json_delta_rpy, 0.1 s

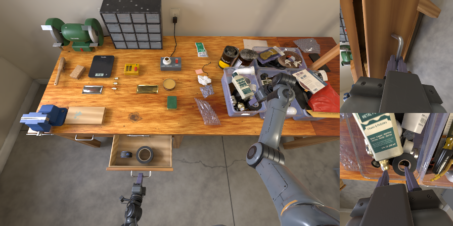R 522 -560 291, 5 1 -100, 12 -99 -1, 45. L 226 178 34, 81 -12 -57, -56 8 -82, 10. Base. Head -8 67. Camera 218 -9 1020, 39 -6 -92, -15 -99 0

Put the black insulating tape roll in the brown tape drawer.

{"left": {"grip": 0.00}}
